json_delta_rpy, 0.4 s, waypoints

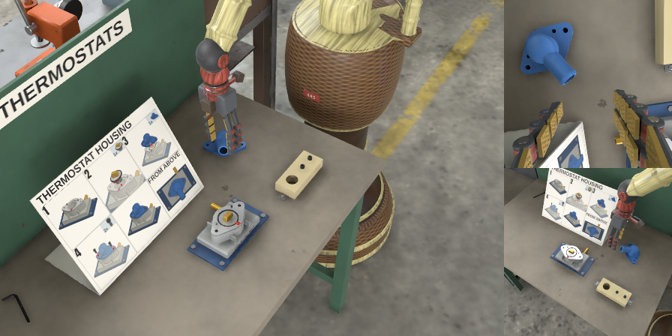R 621 -27 133, 1 7 -100, 6 100 7, 66. Camera 1595 790 1405, -54 -40 -74, -59 81 -1

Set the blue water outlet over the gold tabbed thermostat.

{"arm": {"position": {"x": -69.0, "y": -54.0, "z": -11.2}, "rotation": {"roll": -3.6, "pitch": 0.0, "yaw": 33.8}}}
